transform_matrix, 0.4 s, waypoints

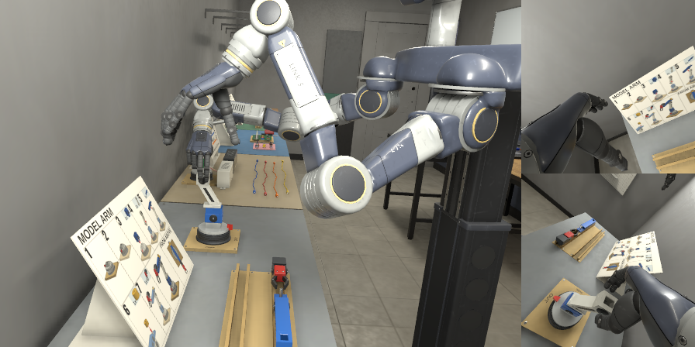R 567 -348 1027, -2 0 -100, 8 100 0, 51, tips 15 13 125, 23 79 125, 6 80 125, -10 41 62, -21 39 56. L 560 194 1244, 0 0 -100, -100 0 0, 96, tips 15 12 123, 21 -106 124, 4 -106 125, -13 -107 122, -28 -104 102. Base. Camera 537 948 1378, -11 -96 -25, -99 10 5
right matrix: -0.996 0.084 -0.018 0.567 0.084 0.996 0.002 -0.348 0.018 0.001 -1.000 1.027; gripper: 0.051; thumb: 0.015 0.013 0.125; index: 0.023 0.079 0.125; middle: 0.006 0.080 0.125; ring: -0.010 0.041 0.062; little: -0.021 0.039 0.056
left matrix: 0.000 -1.000 -0.002 0.560 -1.000 0.000 0.001 0.194 -0.001 0.002 -1.000 1.244; gripper: 0.096; thumb: 0.015 0.012 0.123; index: 0.021 -0.106 0.124; middle: 0.004 -0.106 0.125; ring: -0.013 -0.107 0.122; little: -0.028 -0.104 0.102
base: 0.000 0.000 0.000

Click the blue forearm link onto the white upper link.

right matrix: -0.986 0.167 -0.020 0.551 0.166 0.986 0.005 -0.323 0.020 0.001 -1.000 1.060; gripper: 0.050; thumb: 0.015 0.015 0.124; ring: -0.010 0.042 0.065; little: -0.021 0.039 0.059
left matrix: 0.000 -1.000 -0.002 0.560 -1.000 0.000 -0.001 0.194 0.001 0.002 -1.000 1.244
